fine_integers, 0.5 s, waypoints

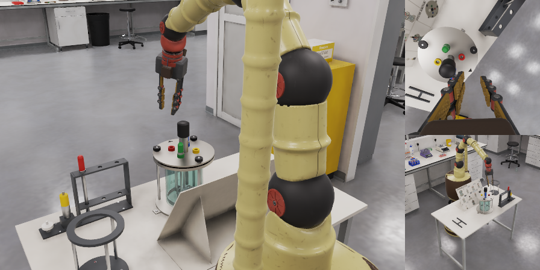R 689 -97 373, 25 -5 -97, 79 59 18, 36. Base. Camera -361 529 810, 74 -54 -41, -59 -81 1
68901,-9749,37286,13124,25750,1060,3590,0,0,0

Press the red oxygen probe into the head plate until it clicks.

70846,-649,36116,19372,20285,3994,3591,-5,21,1
